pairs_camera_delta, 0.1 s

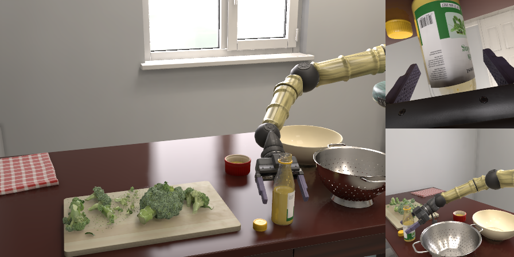R 243 180 1202, 9 71 -70, 100 -5 9, 99. Camera 617, -1 -95 -30

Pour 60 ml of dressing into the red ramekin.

position x=+0 y=-4 z=+6 rotation rx=-0.1 ry=+0.0 rz=+0.1 grip=+11
